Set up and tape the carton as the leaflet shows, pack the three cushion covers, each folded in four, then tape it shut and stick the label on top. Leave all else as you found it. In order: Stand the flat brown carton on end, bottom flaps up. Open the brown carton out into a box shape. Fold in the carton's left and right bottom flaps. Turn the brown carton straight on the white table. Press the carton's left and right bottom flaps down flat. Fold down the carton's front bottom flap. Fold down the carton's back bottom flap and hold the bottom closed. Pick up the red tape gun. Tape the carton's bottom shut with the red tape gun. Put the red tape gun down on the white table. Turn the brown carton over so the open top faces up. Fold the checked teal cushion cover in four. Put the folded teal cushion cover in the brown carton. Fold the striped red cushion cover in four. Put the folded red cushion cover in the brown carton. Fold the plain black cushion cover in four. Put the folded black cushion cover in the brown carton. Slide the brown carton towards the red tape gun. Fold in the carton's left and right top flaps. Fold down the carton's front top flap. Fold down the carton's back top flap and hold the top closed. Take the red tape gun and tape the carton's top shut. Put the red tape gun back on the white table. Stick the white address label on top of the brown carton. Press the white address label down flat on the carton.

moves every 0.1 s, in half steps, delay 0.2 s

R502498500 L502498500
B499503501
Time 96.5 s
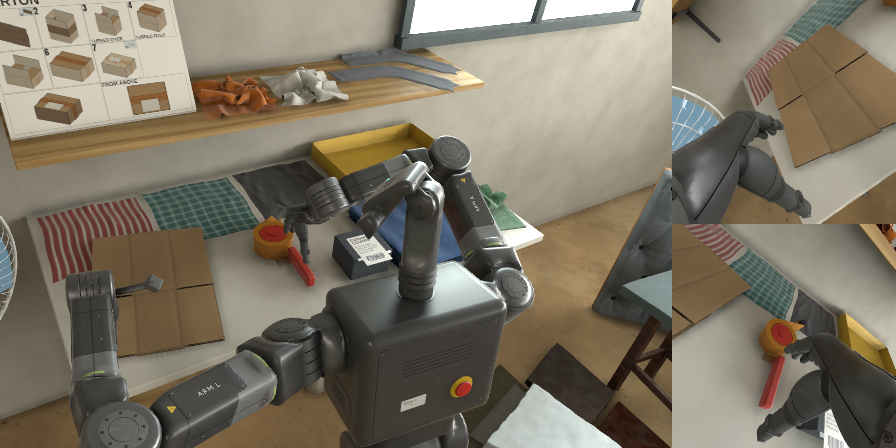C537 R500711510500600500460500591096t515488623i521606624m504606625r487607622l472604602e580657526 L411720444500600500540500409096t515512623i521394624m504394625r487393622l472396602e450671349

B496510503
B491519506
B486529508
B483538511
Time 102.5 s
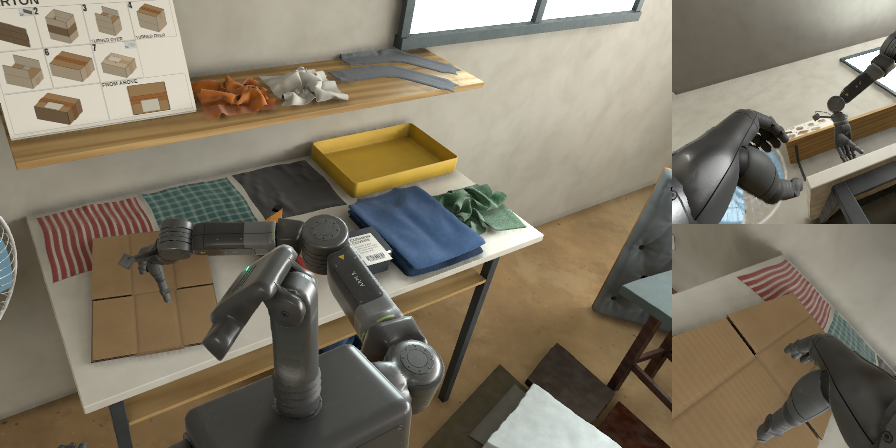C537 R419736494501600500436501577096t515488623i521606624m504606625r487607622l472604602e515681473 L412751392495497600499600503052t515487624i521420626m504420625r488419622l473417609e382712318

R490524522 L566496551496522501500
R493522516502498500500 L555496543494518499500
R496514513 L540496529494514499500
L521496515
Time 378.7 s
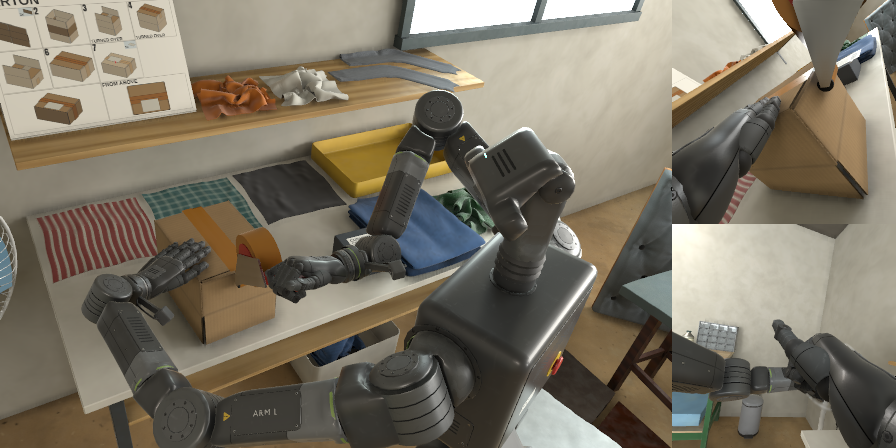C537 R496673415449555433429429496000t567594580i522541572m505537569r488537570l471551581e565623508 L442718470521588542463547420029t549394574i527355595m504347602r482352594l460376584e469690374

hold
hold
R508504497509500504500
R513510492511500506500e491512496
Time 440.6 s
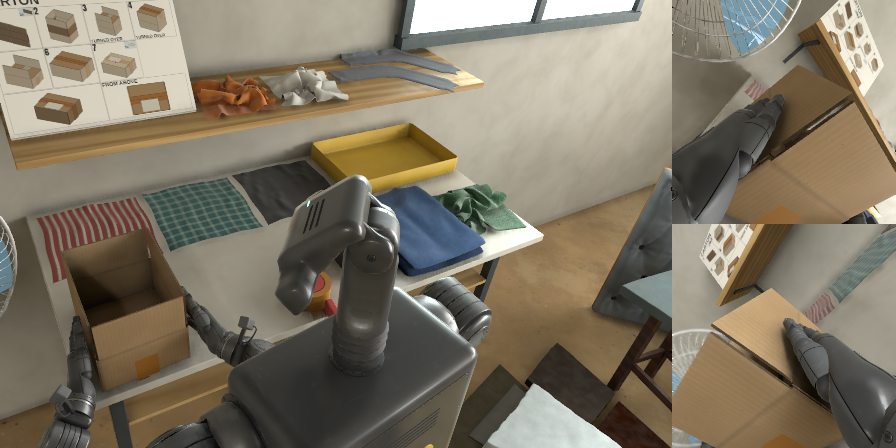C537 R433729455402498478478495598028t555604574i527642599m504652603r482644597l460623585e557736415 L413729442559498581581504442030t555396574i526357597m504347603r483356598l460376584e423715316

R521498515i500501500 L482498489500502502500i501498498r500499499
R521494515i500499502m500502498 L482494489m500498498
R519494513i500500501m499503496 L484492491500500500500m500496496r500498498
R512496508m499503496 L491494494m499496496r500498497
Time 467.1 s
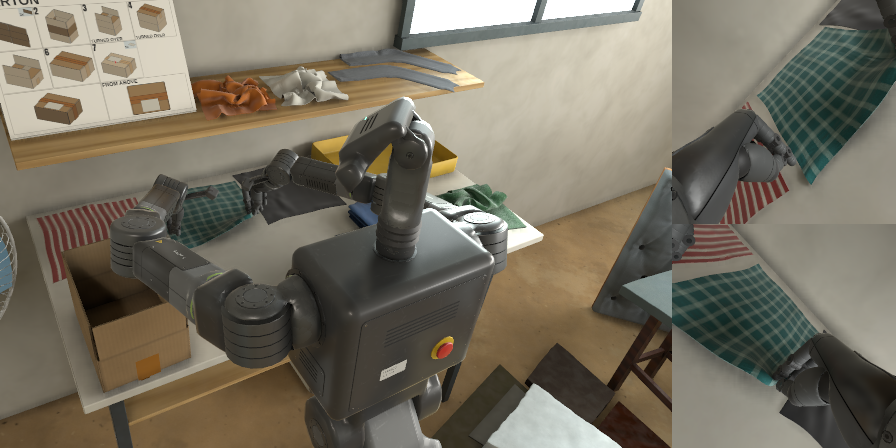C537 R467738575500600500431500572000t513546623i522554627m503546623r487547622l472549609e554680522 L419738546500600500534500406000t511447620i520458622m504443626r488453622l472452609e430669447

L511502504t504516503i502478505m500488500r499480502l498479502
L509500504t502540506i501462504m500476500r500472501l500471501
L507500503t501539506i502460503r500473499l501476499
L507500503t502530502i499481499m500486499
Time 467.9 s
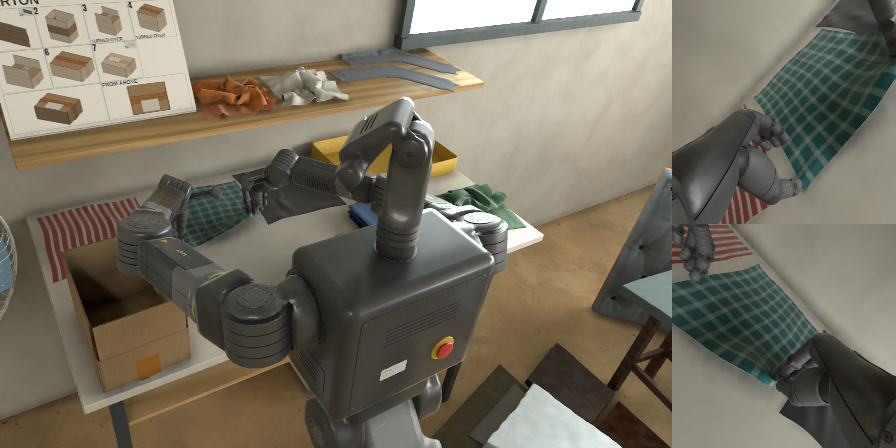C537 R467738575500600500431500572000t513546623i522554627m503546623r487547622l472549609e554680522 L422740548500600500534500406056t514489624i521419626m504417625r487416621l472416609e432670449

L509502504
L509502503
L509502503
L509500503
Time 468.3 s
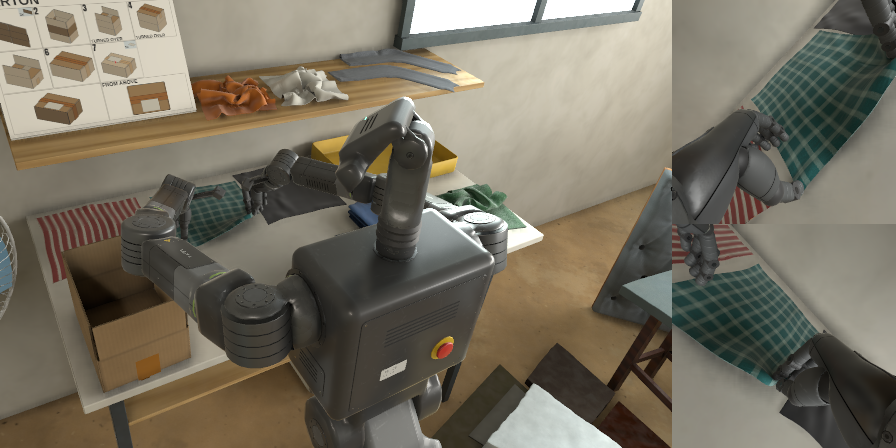C537 R467738575500600500431500572000t513546623i522554627m503546623r487547622l472549609e554680522 L423740549500600500534500406058t515490624i521417626m504417625r487416621l472414609e434671450

hold
hold
hold
hold
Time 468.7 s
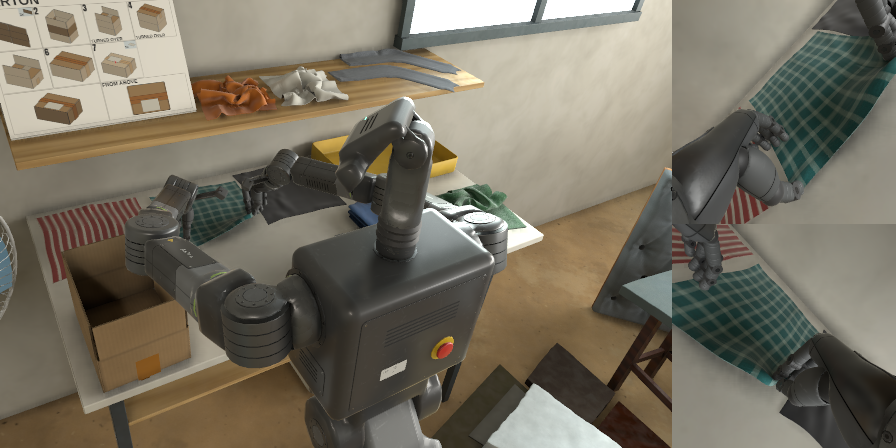C537 R467738575500600500431500572000t513546623i522554627m503546623r487547622l472549609e554680522 L424741550500600500534500406058t515490624i521417626m504417625r487416621l472414609e434671451

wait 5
L502504498
L502512498
L502516498
L502514498
L502514498
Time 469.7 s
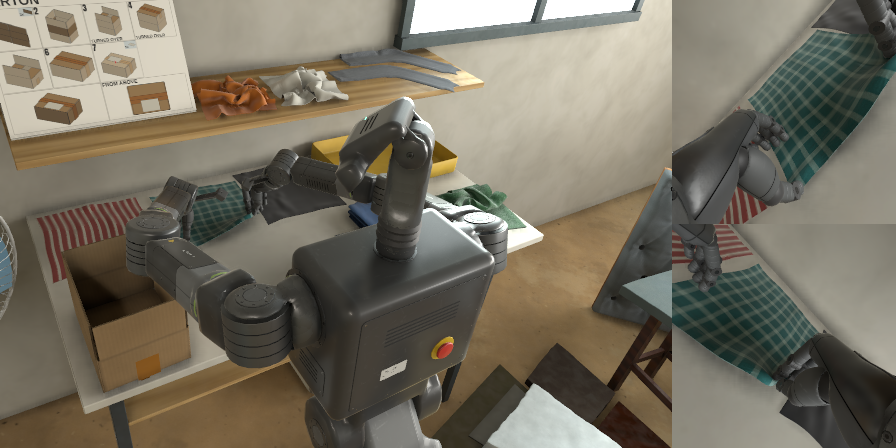C537 R467738575500600500431500572000t513546623i522554627m503546623r487547622l472549609e554680522 L424743550500600500534500406058t515490624i521417626m504417625r487416621l472414609e435672451

L502516498
L502516498
L504514497
hold
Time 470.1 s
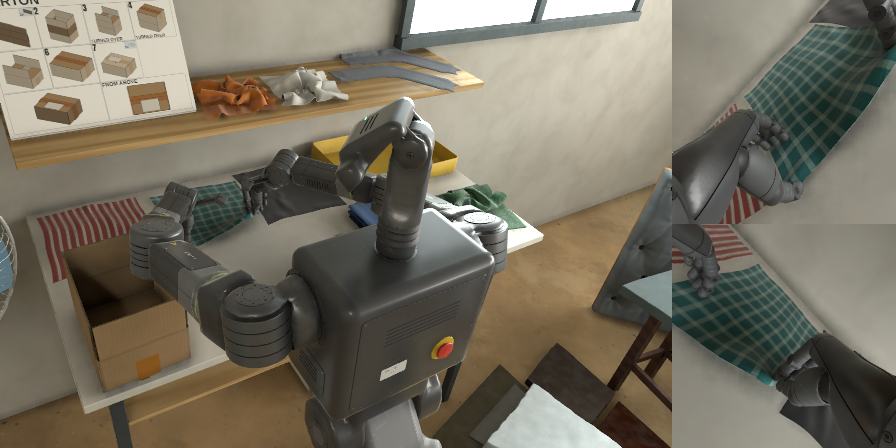C537 R467738575500600500431500572000t513546623i522554627m503546623r487547622l472549609e554680522 L424746550500600500534500406058t515490624i521417626m504417625r487416621l472414609e436674452

hold
Lm500499500
Li500499499
Lt500497500i500502499m500502500r500503500l500503500
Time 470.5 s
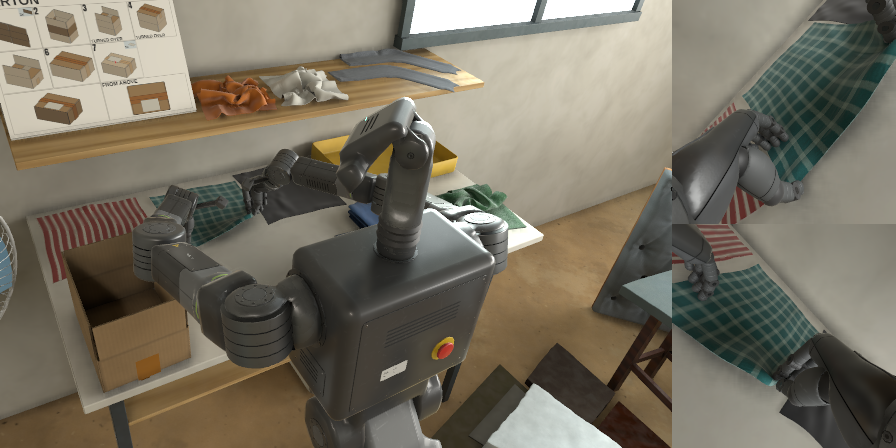C537 R467738575500600500431500572000t513546623i522554627m503546623r487547622l472549609e554680522 L424747550500600500534500406058t515490624i521418626m504417625r487416621l472414609e437675452

Lt500494500i500505500m500505500r500505500l500505500
Lr500505500l500505500
Lt500495500i500505500m500504500r500505500l500505500
Lt500496500i500505500m500504500r500505500l500505500
Lt500496500i500505500m500504500r500505500l500505500
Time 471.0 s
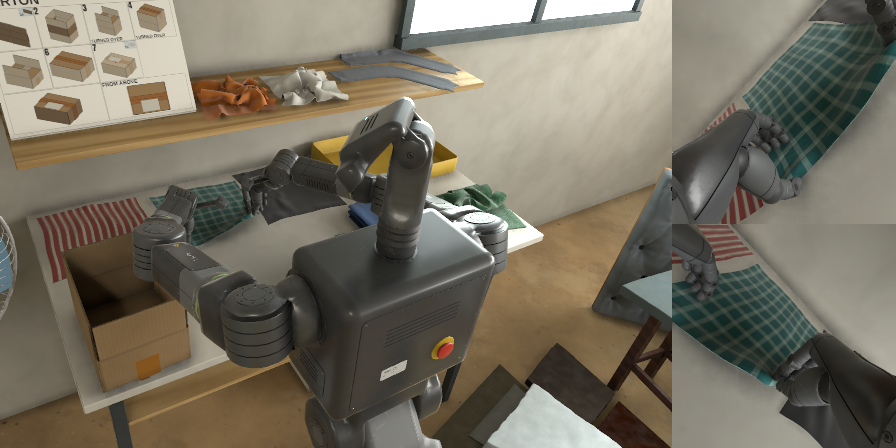C537 R467738575500600500431500572000t513546623i522554627m503546623r487547622l472549609e554680522 L424748551500600501534501406048t515484624i521422625m504422625r487422621l472420609e437675452

Lt500496500i500504500m500504500r500505500l500505500
Lt500496500i500505500m500504500r500505500l500505500
Lt500496500m500504500r500505500l500505500
Lt500496500i500505500m500504500r500505500l500505500
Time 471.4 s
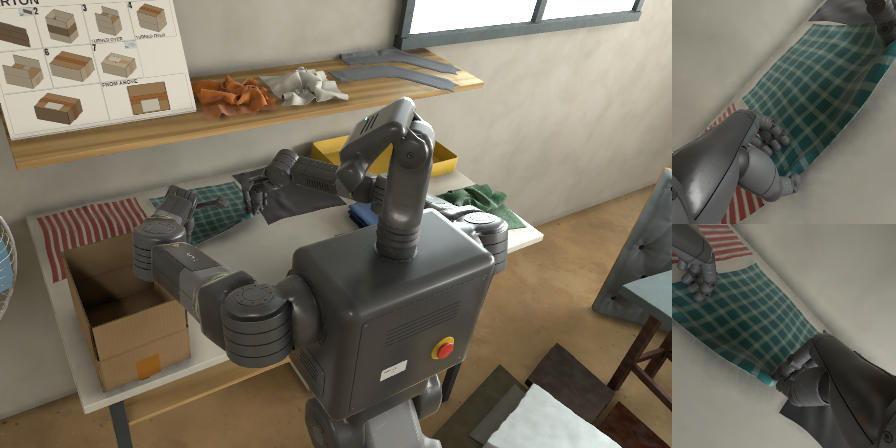C537 R467738575500600500431500572000t513546623i522554627m503546623r487547622l472549609e554680522 L424748551500600501534500406039t515480624i521426625m504426625r487428621l472427609e437675452

Lt500496500i500505500m500504500r500505500l500505500
Lt500496500i500505500m500504500r500505500l500505500
Lt500496500i500505500m500504500r500505500l500505500
Lt500495500i500505500m500504500r500505500l500505500
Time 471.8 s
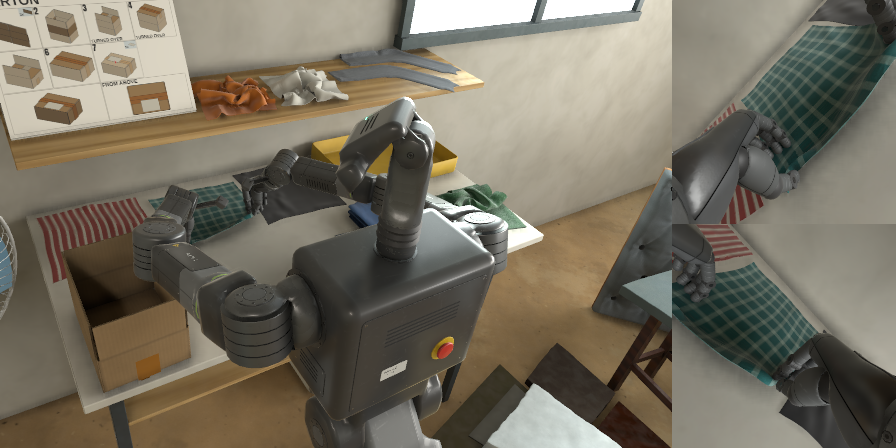C537 R467738575500600500431500572000t513546623i522554627m503546623r487547622l472549609e554680522 L424747551500600501534500406031t515476624i521430625m504431625r487434622l472433609e437675452

Lt500495500i500505500m500504500r500505500l500505500
Lt500495500i500506500m500504500r500505500l500505500
Lt500495500i500506500m500504501r500505500l500505500
Lt500495500i500507500m500504501r500505500l501506500
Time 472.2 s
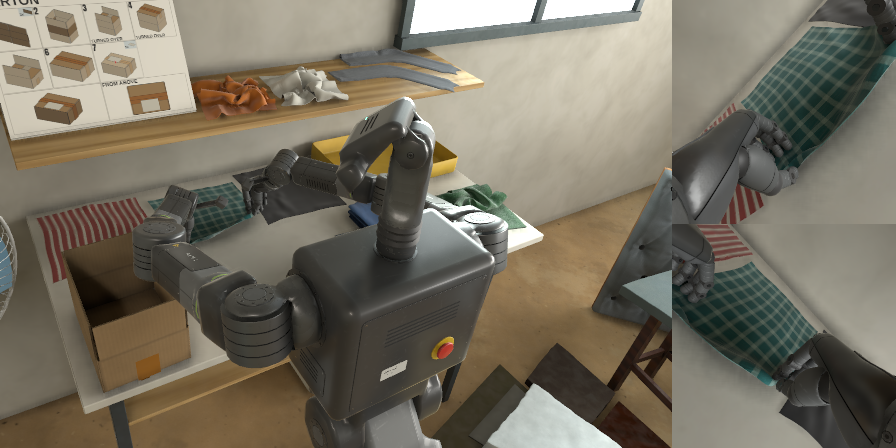C537 R467738575500600500431500572000t513546623i522554627m503546623r487547622l472549609e554680522 L424747551500600501534501406022t515471625i521434626m504436625r487440622l472439609e437675452

Lt500494500i500508499m500505500r500505500l501506500
Lt500494499i500508499m500506499r500505500l500506500
Lt500494499i499508499m500506499r500505500l500505500
Lt500495500m500505500r500505500
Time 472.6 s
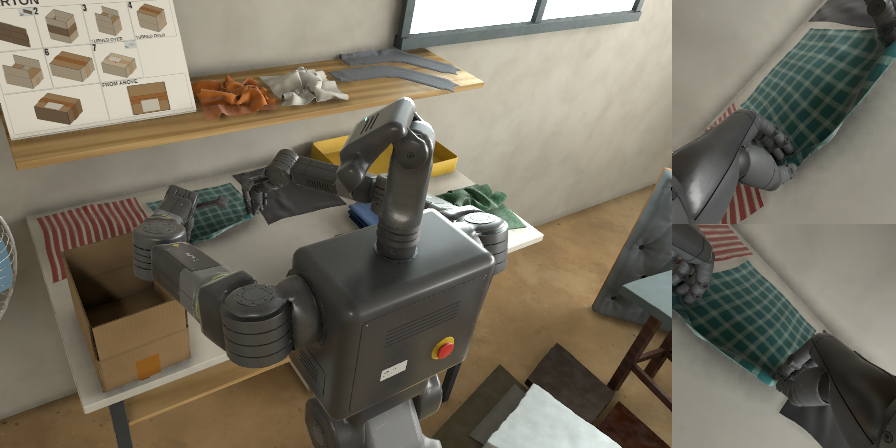C537 R467738575500600500431500572000t513546623i522554627m503546623r487547622l472549609e554680522 L424747551500600501534500406010t515466625i522441626m504442625r487447622l472447609e437675452

Lt500496500i500506499m500504500r500504500
Lt500495500i500506499m500505500
Lt500493500i500506499m500505500
Lt500498500i500507499m500506500
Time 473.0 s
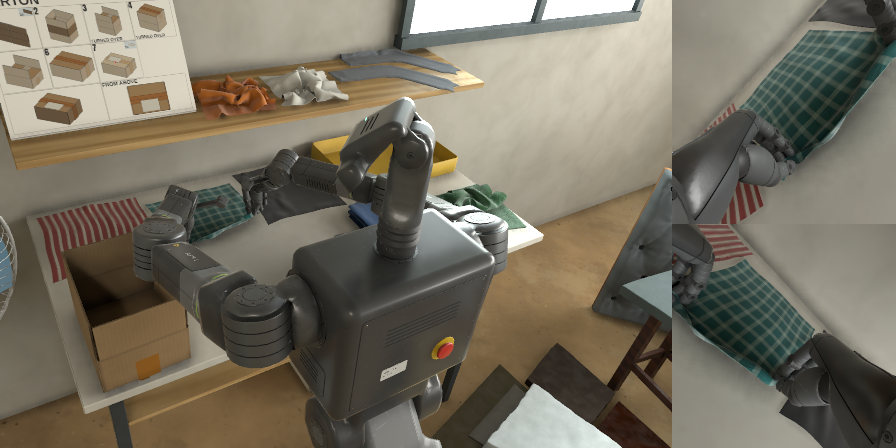C537 R467738575500600500431500572000t513546623i522554627m503546623r487547622l472549609e554680522 L424747550500600500534500406000t515462625i521446626m504447626r487453622l472451609e437675452

Lt500493498i499504499m501503499
Lt501485495i499508497m501505497
Lt502477492i499510496m501506496
Lt502475491i499511495
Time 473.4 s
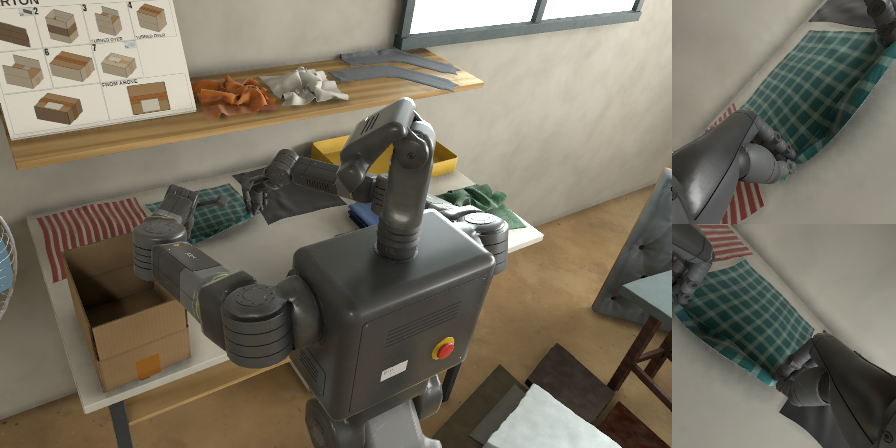C537 R467738575500600500431500572000t513546623i522554627m503546623r487547622l472549609e554680522 L424747551500600500534500406000t515463626i521449626m504449626r487453622l472451609e437675452

hold
hold
Lm500507497
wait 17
Rt506530484i496476489m502494497 L499496494
Rt505526487i497479491m502495498 L499484492
R504496497t505523489i497480492m501496498 L498466490e482472489
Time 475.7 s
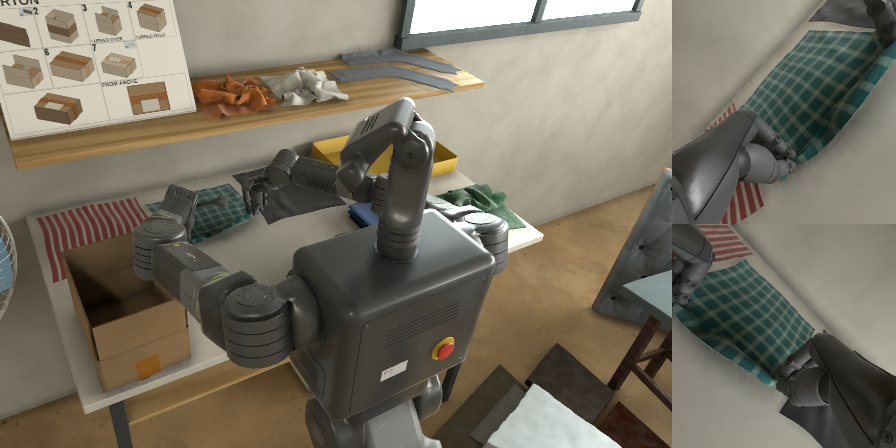C537 R467738575500600500431500572000t513546623i522554627m503546623r487547622l472549609e554680522 L424747550500600500534500406000t515463626i522450626m503450626r487453622l472451609e437675452

R505496493t504521491i497482493 L501450486i498511496
R508492486t505520492m501496498 L504448477
R513490479t504519492i498482493m501497498 L511454470
R519482470t503518493i494485494 L516464465t503475491
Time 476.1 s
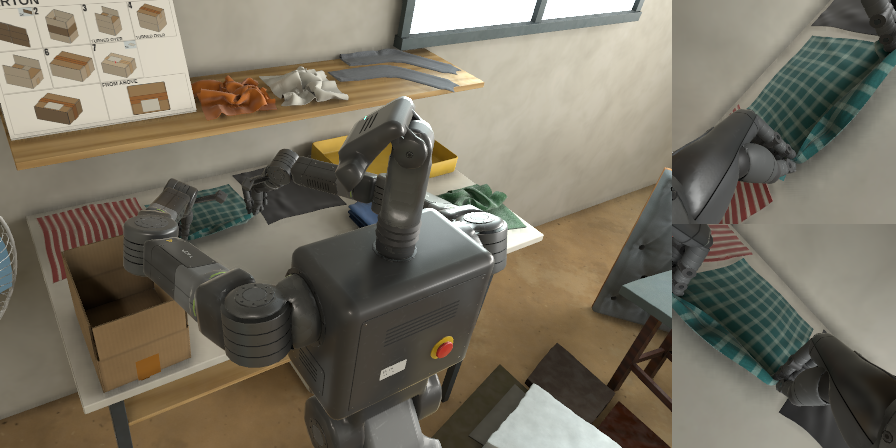C537 R467738575500600500431500572000t513546624i522555627m503546624r487547622l472549609e555680523 L424741549500600500534500406000t514462626i522450626m503450626r487453622l472451609e433670450

R524478463 L521472460
R527476460t503517493 L523480457
R527478459 L523482457
R527480457m501496498 L523486457e479482471
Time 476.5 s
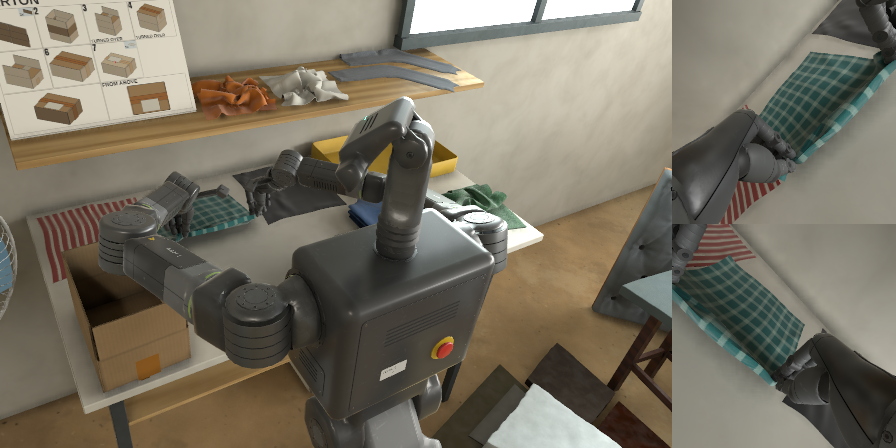C537 R470735569500600500431500572000t513547624i523553626m504547624r487547622l472549609e562681525 L427734542500600500534500406000t514462626i522449626m503450626r487453622l472451609e425664443

R529482456 L525488457
R531486456t504516493 L527488457
R531488456500500500500 L526490455
R529490456e532498506 L528490452
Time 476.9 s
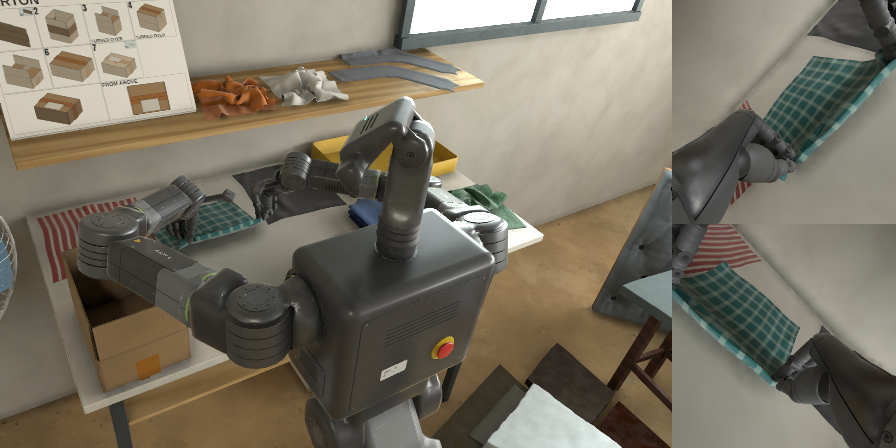C537 R475731560500600500431500572000t513547624i522553626m504547625r487547622l472549609e571681527 L432731533500600500534500406000t514462626i522449626m503450626r487453622l472451609e420661436

R529492456t504516494 L528492454
R529492456 L528492454e487492476
R529492456 L526492455e487490474
R531494456 L526494455e490496477
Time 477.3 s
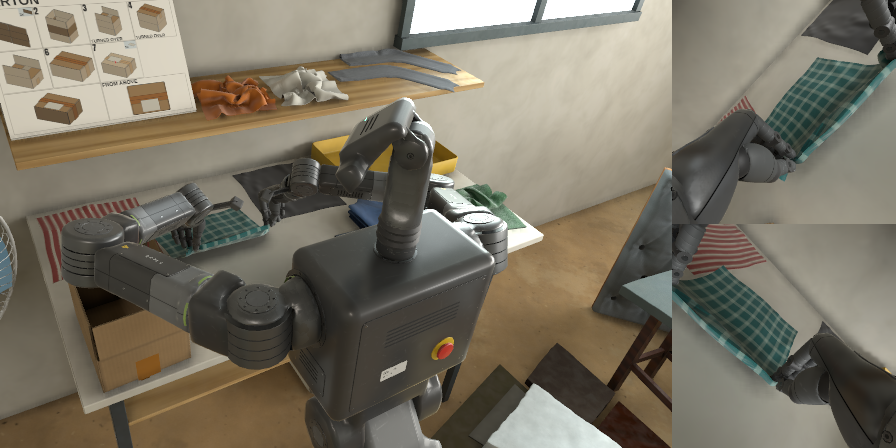C537 R482729549499600500431499572000t513547624i522553626m504547625r487547622l472549609e580681528 L438729522500600500534500406000t514462626i522449626m503450626r487453622l472451609e415659428

R531496456 L528496454e490498477
R529494456 L528494454e489498475
R529496456 L528496454e492498481
R524496463 L522498464
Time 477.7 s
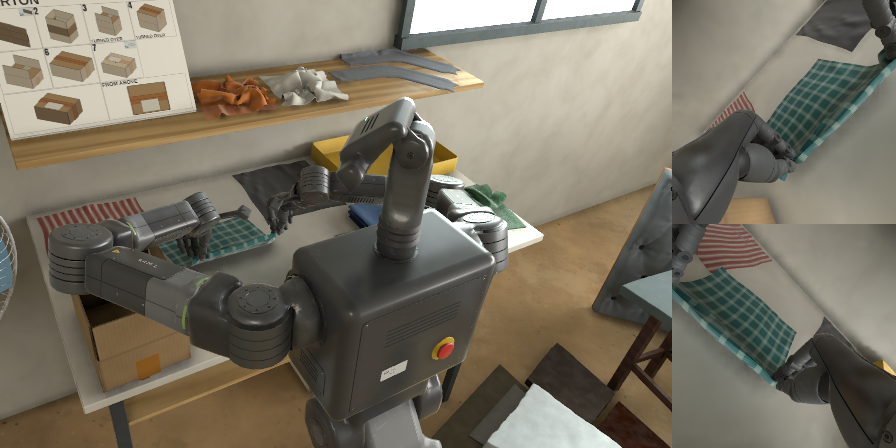C537 R487728541499600500431499572000t513547624i522553626m504547625r487547622l472549609e584682528 L443728514500600500534500406000t514462626i522449626m503450626r487453622l472451609e413658424

R518498474 L516498475
R510500488 L510500486
hold
R502498500 L502498498
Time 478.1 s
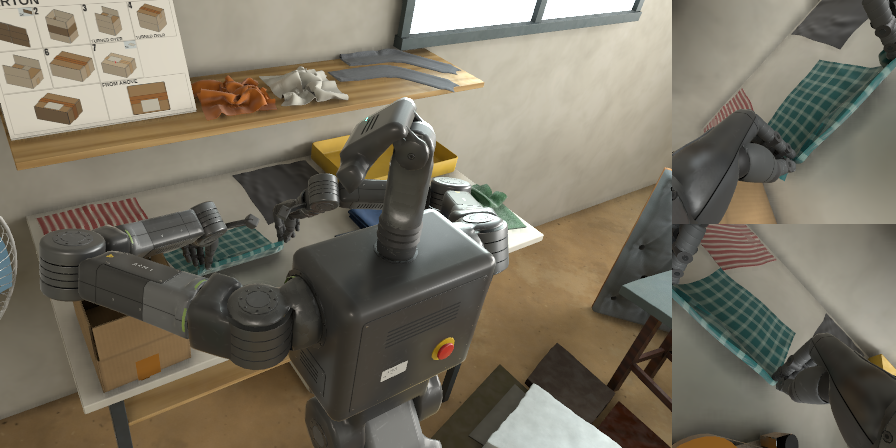C537 R492727533499600500431500572000t513547624i522553626m504547625r487547622l472549609e588683527 L448728506500600500534500406000t514462626i522449626m503450626r487453622l472451609e412658420

hold
L500498498
R500500502500498498500 L498504500498500500500
R501504506497498496500 L498514502496498499500
R498510511495496493500 L497524505491496497500
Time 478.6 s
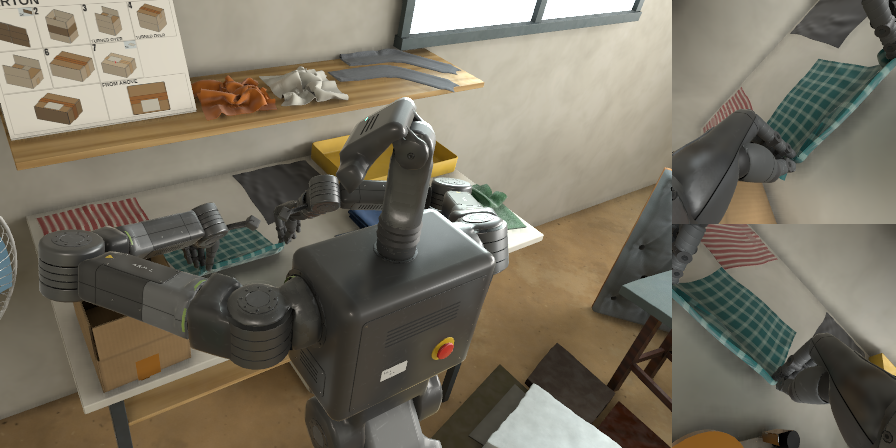C537 R492728533500600500431500572000t513547624i522553626m504547625r487547622l472549609e588683527 L448728506500600500534500406000t514462626i522449626m503450626r487453622l472451609e412659420

R495510517493494493500 L491530508487494496500
R488506525493494493500i497485494 L484522515487496496500
R483500531495494493500t504515494 L479510518489496496500
R480496534495494495500 L475500521491496497500
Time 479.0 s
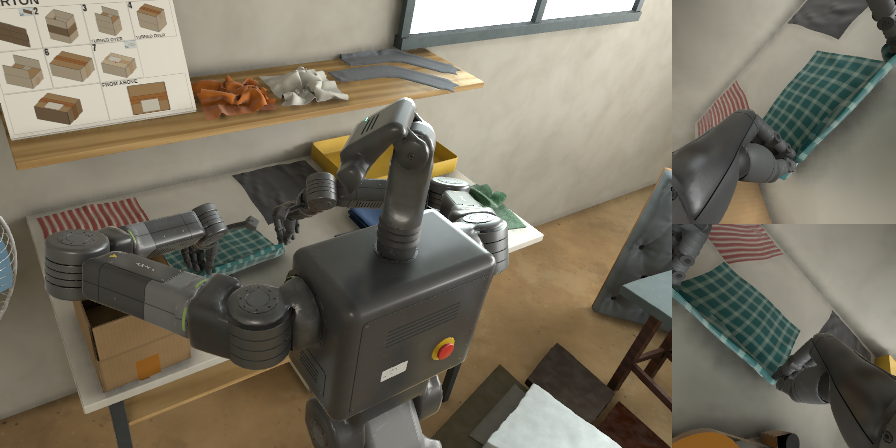C537 R492730535504600496429505570000t513547624i522554626m504547625r487547622l472549609e587682528 L447732507502600494536494407000t514462626i522449626m503450626r487453622l472451609e413660423

R480494534497494496500 L473500521493498497500
R480494534497494496500i499483494 L473500521496498499500
R478494535 L475500521496498499500
R478496536500496498500 L475500521494498499500e509494519
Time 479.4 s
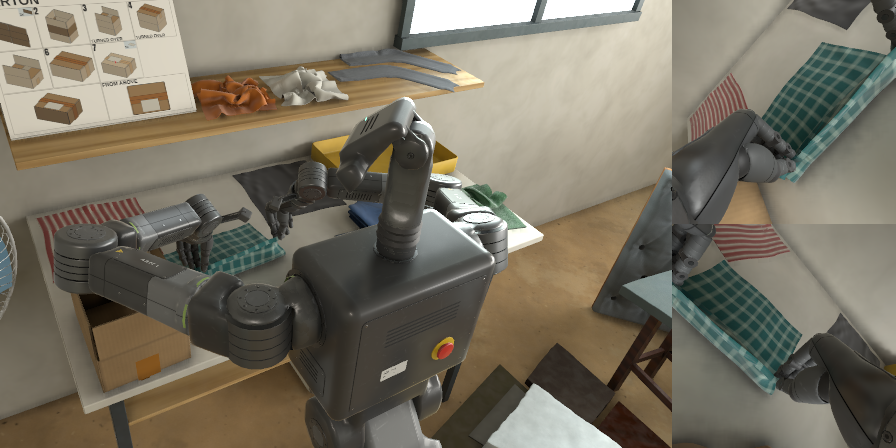C537 R487730541508599492426511567000t513547624i521555627m504547625r487547622l472549609e581681528 L443734512506599488538486408000t515462626i522449626m503450626r487453622l472451609e415660427

R480496534500496498500 L475502519e510494521
R480498534500498498500 L477502518496498501500
R480502534499498496500 L477504516494496499500
R479506532499496496500 L477504516494496499500
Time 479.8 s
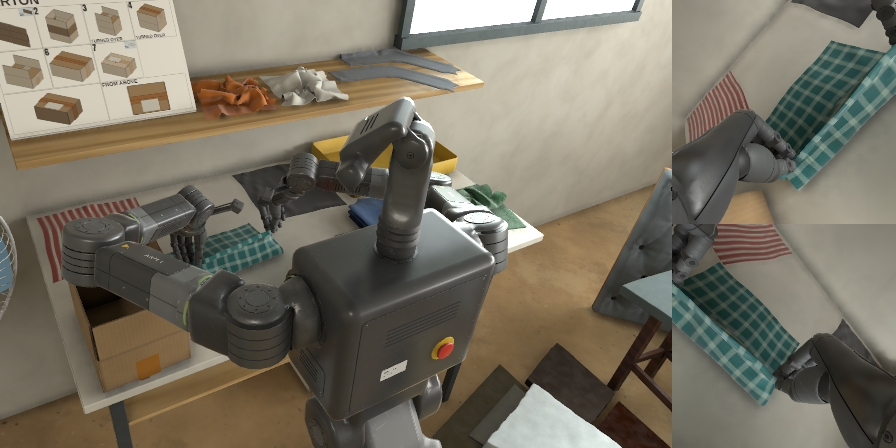C537 R482730547510599491424514564000t514547624i523555627m504547625r487547622l472549609e575680528 L439734517507599485539483409000t515462626i522449626m503450626r487453622l472451609e417659431

R479508530 L476508514494498499500
R479512530500498500500 L478510514496498499500
R479514530500498498500 L480512514496498499500
R481514530 L480512514496498501500
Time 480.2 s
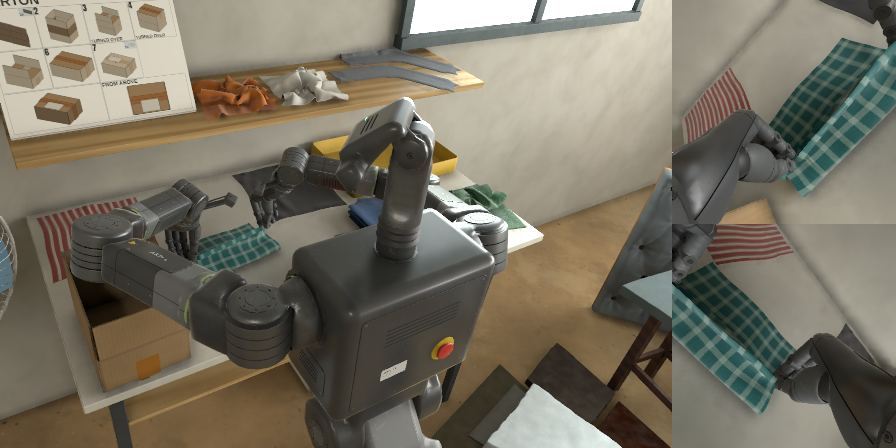C537 R477732553513599490423516562000t514547624i523555627m504547625r487547622l472549609e567679527 L435735521509598481540479411000t515462626i522449626m503450626r487453622l472451609e419661435

R481514528 L480512514496498501500
R483518528 L482514511
R485522527 L482516511
R486524525 L484516511
